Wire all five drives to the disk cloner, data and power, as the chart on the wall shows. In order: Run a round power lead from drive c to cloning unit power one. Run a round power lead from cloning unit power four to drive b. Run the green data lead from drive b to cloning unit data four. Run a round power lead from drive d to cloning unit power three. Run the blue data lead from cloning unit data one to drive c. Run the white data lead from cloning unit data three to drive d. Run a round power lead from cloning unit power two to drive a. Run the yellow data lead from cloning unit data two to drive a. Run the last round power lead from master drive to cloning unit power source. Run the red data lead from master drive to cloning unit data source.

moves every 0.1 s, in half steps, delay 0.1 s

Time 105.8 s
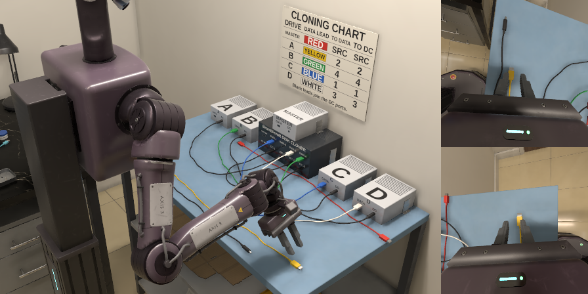C531 R548736505543588480427521435025e462693453 L439735634487589543575480563024e356686615

hold
hold
hold
hold
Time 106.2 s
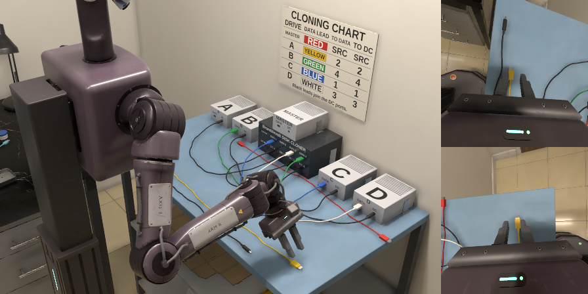C531 R548736504542588479426520436025e461694454 L439735634487589543575480563024e356686615

hold
R499500503 L496502501
hold
R498498501
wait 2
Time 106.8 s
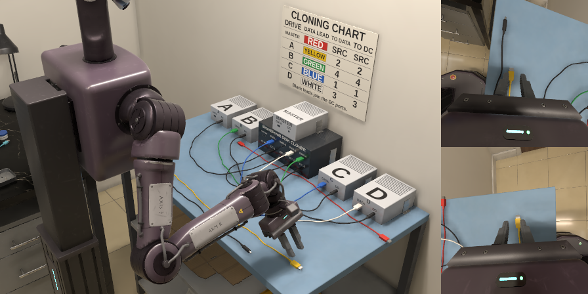C531 R548736504542588479426520436025e462694454 L439736634487589543575480563024e356686615

R500510500496500506500 L498510501498500505500
R500522500491500512500 L499522498493500509500
R498534501488500515500 L501534497488500515500
R498540501487500517500 L499540498485502518500
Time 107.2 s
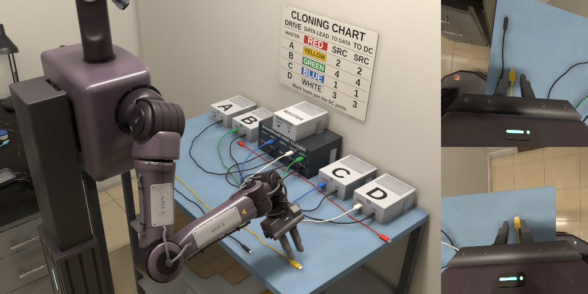C531 R549739504537590475425513436025e463696456 L439739634483590540576487564024e357688613

R500534500488500515500 L499534496488502515500
R498522501491500512500 L499524496493500511500
R497514499 L497514499496500506500
R496510499 L497508499
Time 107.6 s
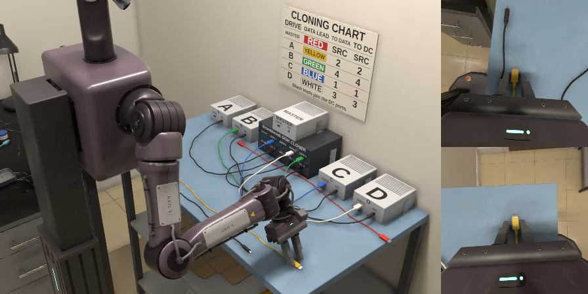C531 R549746505527591468424500435025e468698462 L439746634473590533577500564024e363694608

hold
L497502499
hold
R500500500500500500475 L500500500500500500476
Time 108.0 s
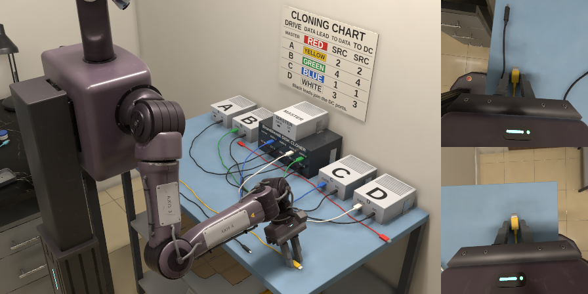C531 R548747505527591468424500435025e468698461 L439747634473591533577500564024e364694608

L500498500
hold
hold
R497498499
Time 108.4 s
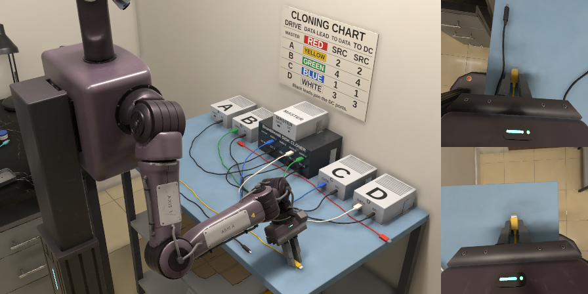C531 R549747505527591468424500435015e468698462 L439747634473591533577500564015e364694608

hold
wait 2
R496490501501498497500 L501490496501502497500
R494478506502494495500 L502478495504504494500
R491466516509490488500 L509468501511512488500
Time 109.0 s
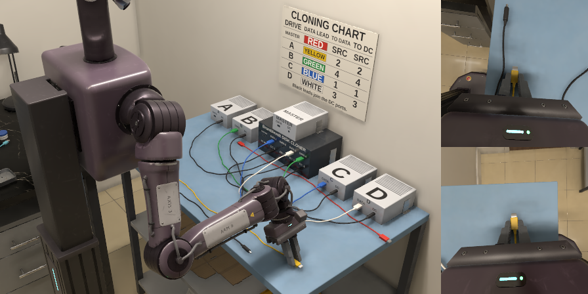C531 R548746505529591469425501434015e468698461 L439746633475591533578499563015e363694608

R488456532514486480500 L515460512516520484500
R488452555514478478500 L525462534514532486500
R489456576512472479500 L533470558514542491500
R491466594508468480500 L538482584511548496500
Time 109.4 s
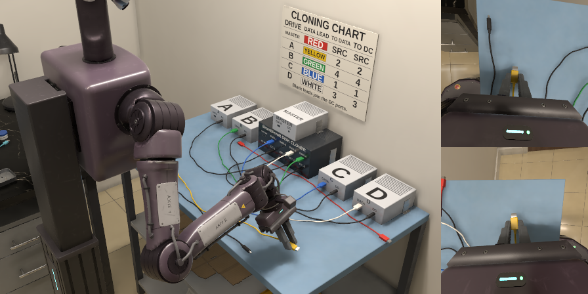C531 R546737514545588482436517425015e468694453 L444738639491588546588485546015e359688615

R492474605503466484500 L542492602511552500500
R492478609502464487500 L544494607510554503500
R492476609500464487500 L544492607511554502500
R491476607495466491500 L545492605511554502500e542530481
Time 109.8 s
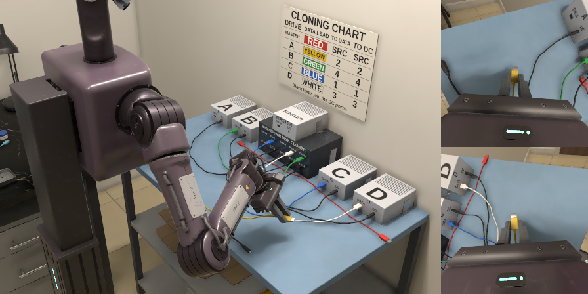C531 R544731537558581497459525412015e488687451 L454736661510585552598484507015e360691611

R492476609493466492500 L547490604510554505500
R491478613494464494500 L551488603504554511500
R492480611492464494500 L557488601498554518500
R494484610489464500500 L558486598494554519500e632498562
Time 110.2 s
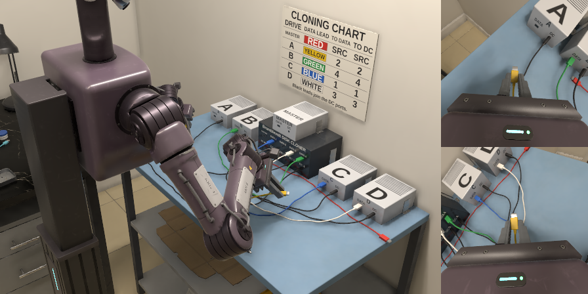C531 R543726561562578508485522403015e502689466 L465734684525584549594491466015e373697609

R497486611485464505500 L557486595490554520500e624468586
R496486609484466510500 L553498583491552516500
R496486609484466510500 L546510571493546511500
R496488609484464510500 L532524550496534506500
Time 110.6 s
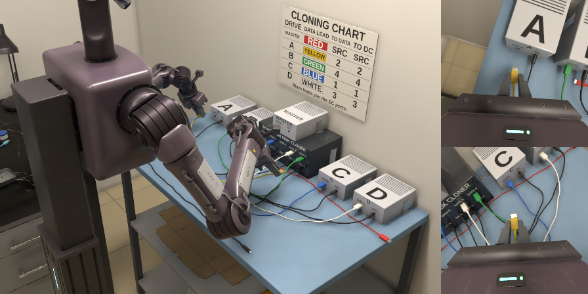C531 R543724586555582514511510401015e502694489 L478734704530590532574499432015e399692625

R496488608485464512500 L522532533499524503500
R497488607488464513500e499470623 L512532515502516499500
R497492605489464512500e509452616 L504522505502508499500
R500500596493466509500e519446589
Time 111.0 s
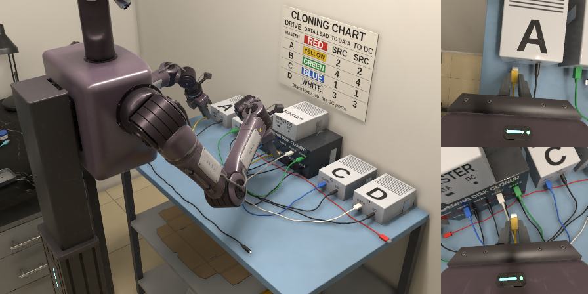C531 R542722611543588518537501407015e500692515 L482741711534591525561499421015e406684634

R503512580496468506500e524446562 L499500496
R509526554499474503500
R512534534503480501500
R512530515503488501500
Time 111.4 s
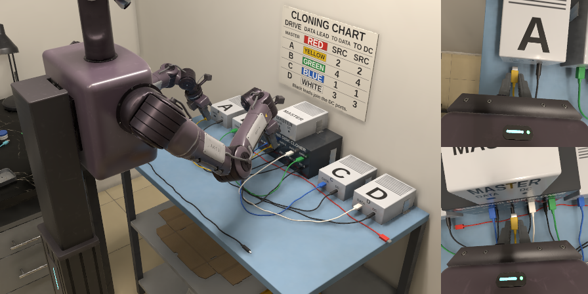C531 R543726628535591523557499418015e504682530 L482742711534591525561499421015e406684635

R511522500502494499500
R505512496
hold
hold
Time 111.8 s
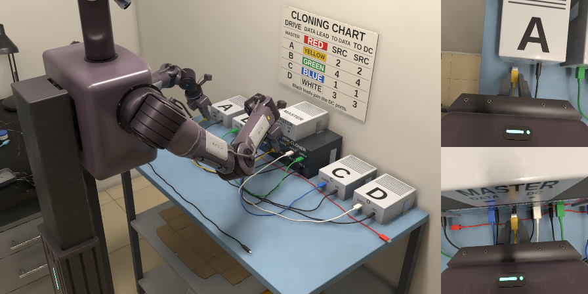C531 R545730629534591525560500420015e506680530 L482742711534591525561499421015e406684635

L499498498
hold
R500498494
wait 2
R499498496
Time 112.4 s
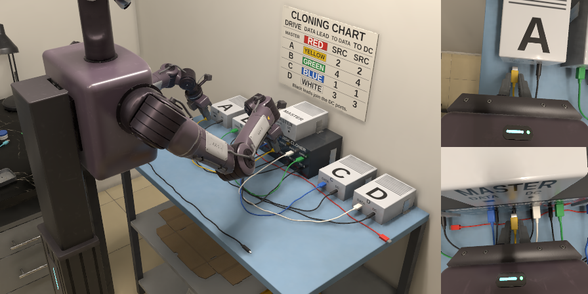C531 R545730629534591525560500420015e506680530 L483742711534591525561499421015e406684635

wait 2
R504498501 L506496500
R511498507 L512496504
R514498510 L515496505
R513498508 L515496507
R513498506 L513496508502500499500
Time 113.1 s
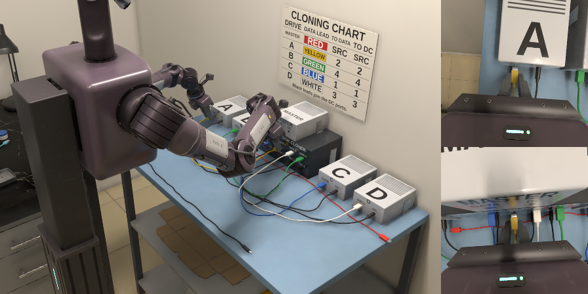C531 R547730631534591525560500420015e506678532 L485742712534591525561499421015e408682636

R515498507 L516496509
R519498512502500499500 L519498512
R521498512 L520498514
R519498510 L517498513
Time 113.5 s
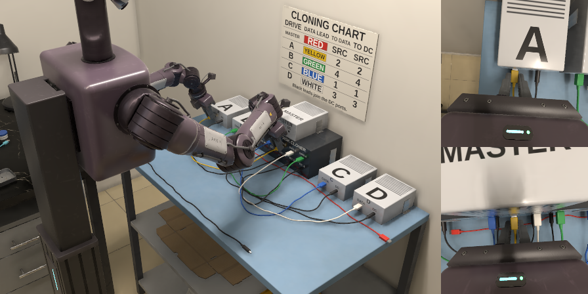C531 R548730632533591525561500421015e507675535 L486741713533591525561500420015e411680637

hold
hold
R504498501 L505498502
R499498496503500497510 L499498496503500497510
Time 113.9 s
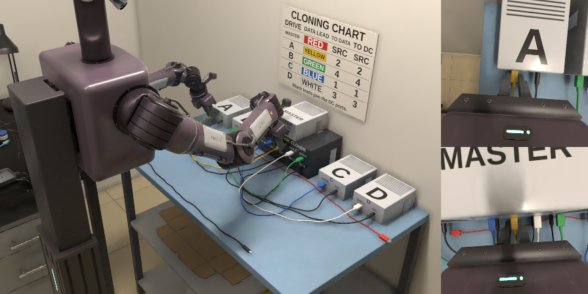C531 R549730632532591525561500421015e507674536 L487741714533591524560500420015e412678638

R498498494 L496498495
R498498494
hold
L499496496
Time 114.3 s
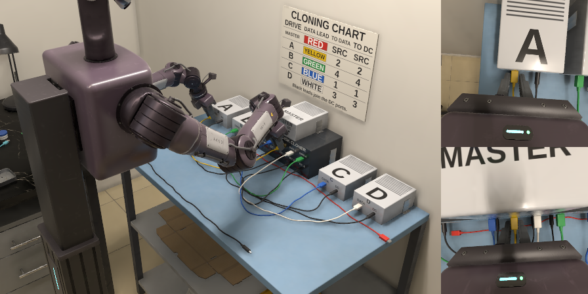C531 R549730632533591525561500421015e507676534 L487742714534591525560500420025e410681637

hold
R498496494 L497494497
R495486493 L495486493
R492474488500502500500 L492474490500498500500
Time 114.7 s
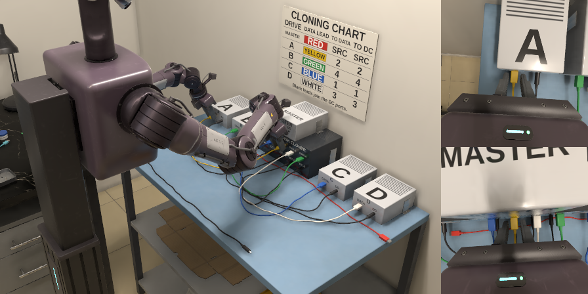C531 R549730632534591526561500421025e507677533 L487741714534591525560500420025e410681637

R482464472501508502500 L481462481500494500500
R477460453500514500500 L467454471500488500500
R471466430501524497500 L451458458499476498500
R468476409505534496500 L436466446502466495500
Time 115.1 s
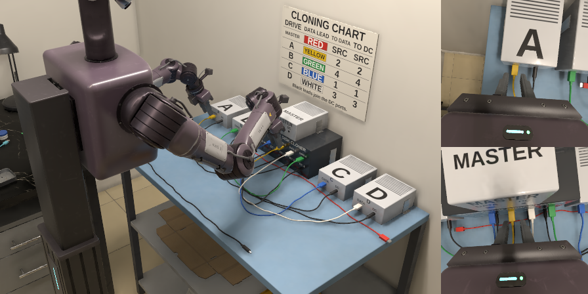C531 R546724627535591524557500418025e505681530 L482734711533590527564500423025e406684634

R468488397511540490500 L426478439508458487500
R467494389516544484500 L420488435512452479500
R464498385519546483500 L417492434512450474500
R465500387522546484500e521506391 L419490433512450473500
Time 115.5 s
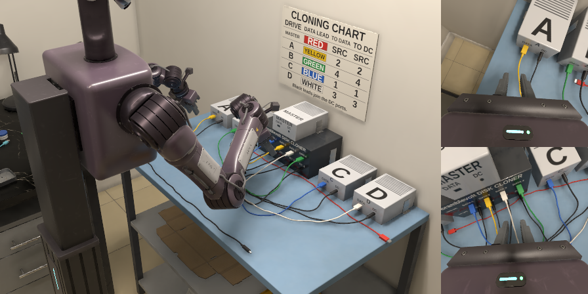C531 R539720606548586519531504405025e499694511 L467729699531586542584496446025e389697618

R465504389521544488500e520496400 L419492433506450475500
R465506389518544491500e511492405 L419496433499452479500
R467510389515544499500 L420502435495452485500
R471514387513544506497 L420508435492452488497
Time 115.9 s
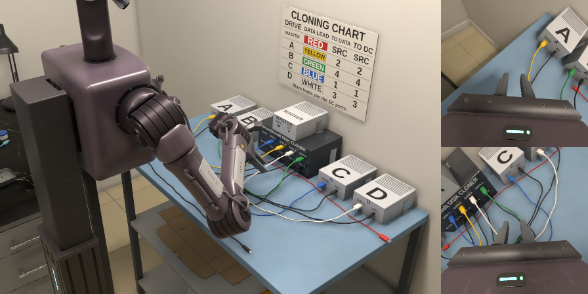C531 R531720581561578514499518402025e502694488 L449728685527578556596481480025e364697599

R471522387512544509500 L420516435488452491500
R473528387509544507500 L420518435487450494500
R474530390509544507500 L420520437486450496500
R475530392510544509500 L421520439484452502500
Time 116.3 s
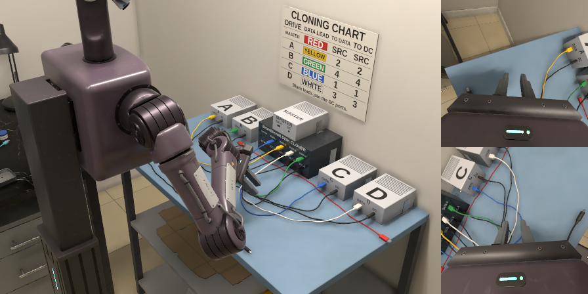C531 R524725557560580501467526409025e498692469 L431730671512581557595474518025e350690588

R474532390508544510500e458476422 L429518442484458503500
R475532392505542513500e448476425 L438516452486464503500
R476528402501538515500e445480439 L454512465490474501500
R480522418498534513500e442486455 L471506478494484502500
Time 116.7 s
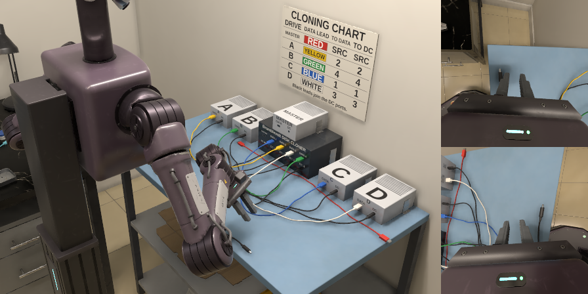C531 R519732533551585487437527427022e489686451 L416735658494587548584478550022e343685582

R486516441497524510500 L488502491499492503500
R490510465498514507500
R495504485
R498500494498502501500
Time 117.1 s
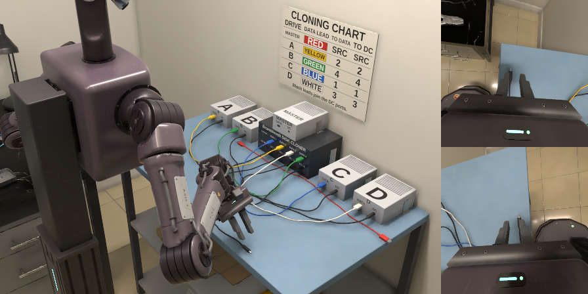C531 R515736520540589478423520440022e479684443 L412736656489588546580480557022e341683582

hold
hold
hold
hold
hold
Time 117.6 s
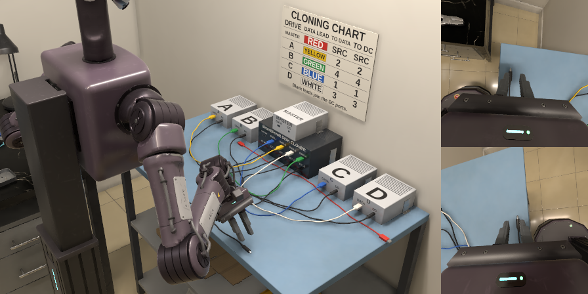C531 R515736520540589477422520441022e478684443 L412736656489588546580480557022e342683582

R498500501
hold
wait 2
R499510498498500505500 L497510497495498504500
R500522500493500511500 L497522497491498510500
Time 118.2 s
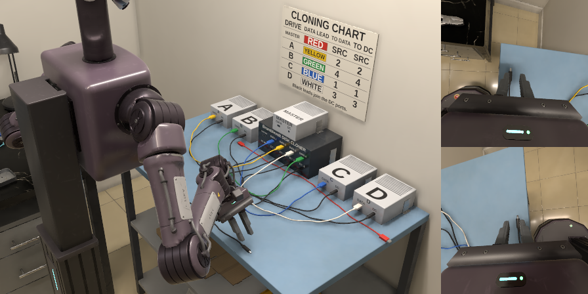C531 R515736520540589477422520441022e479684443 L412736656489588546580480557022e342683582

R498534501488502515500 L497534499488498515500
R498538501485502518500 L497540499487496517500
R500534500488500515500 L497534499488498515500
R499524498493500511500 L497524499491500512500
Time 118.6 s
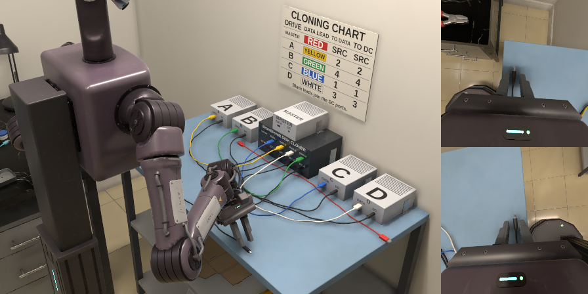C531 R515743520530590469420506440022e473691450 L412743655479590538580493560022e346688587

R497514499 L499514496
R497510499498500501500 L499508496
L499504498
hold
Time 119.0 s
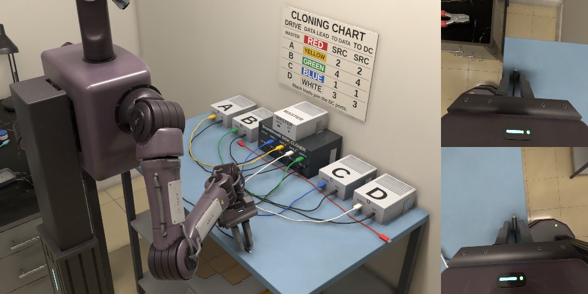C531 R515747520525591466420500440022e472693453 L411747655475590534580500560022e349689589

hold
R499500498502500499478 L499498498500500500478
hold
R499498498500500500500
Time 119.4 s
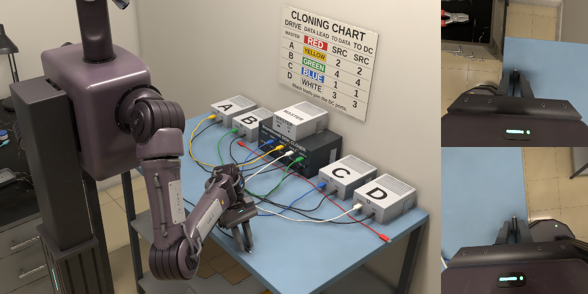C531 R515747520526591466420500440022e472693453 L412747655475591534580500560022e349689590

R499498498
hold
hold
hold
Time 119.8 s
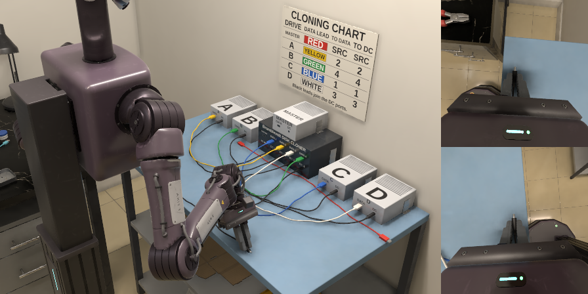C531 R515747520525591466420500440009e472693453 L412747655475591534580500560010e349689590

hold
R496490501501498497500 L501490496501502497500
R494478506504494494500 L504478492504504494500
R495460517510488486500 L517466488511510488500
R497446529517482477500 L533456486515518482500
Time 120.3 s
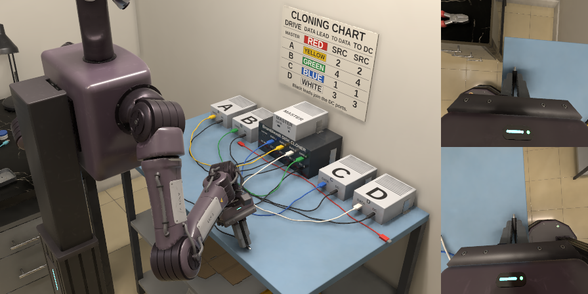C531 R515744521530590469422504438009e473692452 L413744655478590537581496558010e347688589

R504434547519476470500 L555454487519526481500
R513430566517470469500 L578456487520532484500
R522430579507464478500 L600466490518536490500
R527430588496462489500 L612474492514538493500
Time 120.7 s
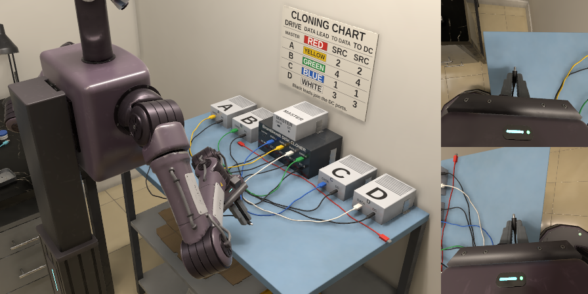C531 R516729533553584488440528425009e490684449 L427734651499586552590479538010e340679599

R528430592491460493500e498552579 L612476492513540495500
R527430590491460493500 L612474492513540500500
R527432588491460493500 L613474490512540504500
R529434589490460491500 L617474490510540505500
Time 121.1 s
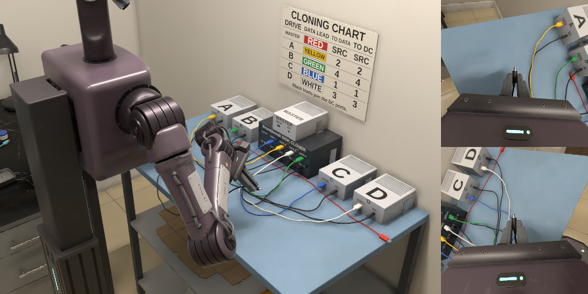C531 R523714553559580500466525409009e492693465 L451729650516580558597475508010e351677623

R533444592490460491500 L620478492508540506500
R531456595491460493500 L618482492507540508500
R531472601490460497500 L618484492504542511500
R535486604487460500500 L618486492499542515500
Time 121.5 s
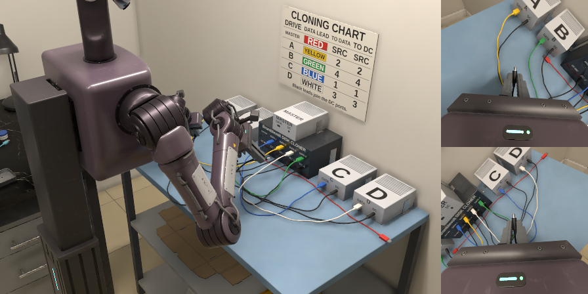C531 R530703575562578512497518402009e496697485 L477725649528578556596482477010e369685628

R536494608483460506500 L618488492497540520500
R536498608481460513500 L618488492493540524500
R539498609481460517500 L616488493489540523500
R536502608481460519500 L612490492488540521500
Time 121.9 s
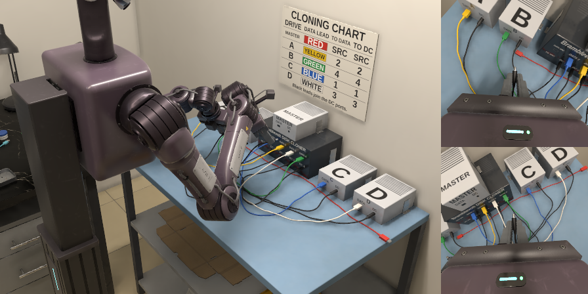C531 R538702599551584519526506404009e495697508 L503723648530585544586495449010e396698617

R532510597484460516500 L601498492491538516500e625474488
R529520583491462510500 L587510495493534511500
R525530559498470505500 L563534499495528504500
R519536536501478502500 L541552502498520501500
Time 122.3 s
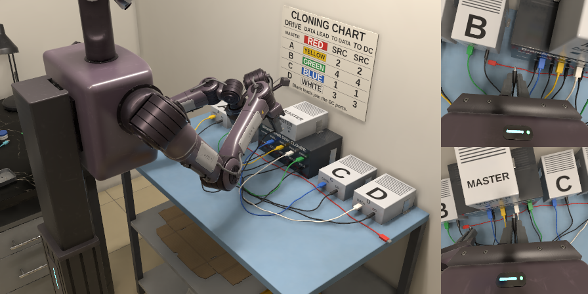C531 R546706620536591522553499415009e496687530 L525725647530591529569500428010e423694612

R512534517500486500500 L519562506501514497500
R508526506500492500500 L507560508501510497500
R504514499 L501546508
L499528504500502500500
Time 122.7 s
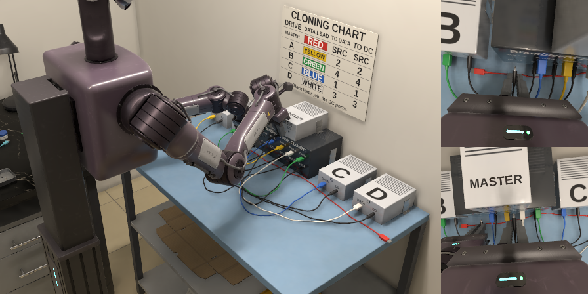C531 R549712624533591525561500420009e499685531 L530738648533591526561500421010e424691616

L498514501
hold
hold
hold
hold
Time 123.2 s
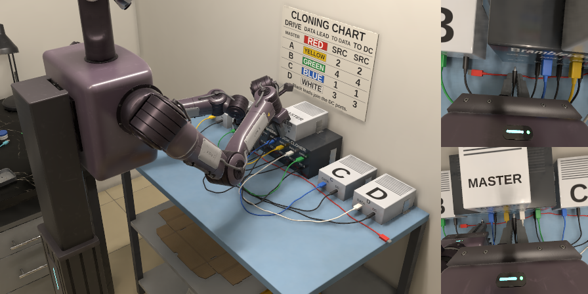C531 R549712624533591525560500420009e499685531 L530741649533591525561500421010e424691617

hold
L499496498
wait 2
L499498496
hold
R499498498 L499498498
R505498502 L505498502
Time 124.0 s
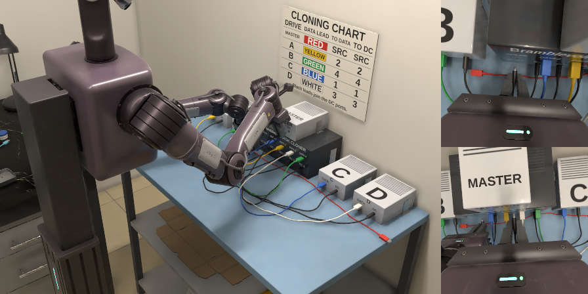C531 R549712624533591525560500420009e499685531 L530741649533591525561500421010e424691617

R511496507e516480509 L511498507
R512496511e519478510 L513500508
R514498510e517480511 L514498510
R512498509e514482510 L512498509
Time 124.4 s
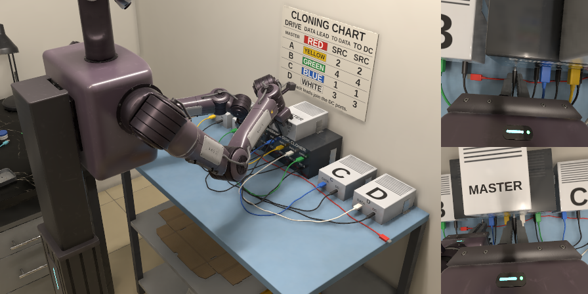C531 R551712626533591525560500420009e501682532 L532741650533591525561500421010e427689618

R514498510502500499500 L514496510
R517498513 L519498512501500497500
R520498514 L520498514
L519498512
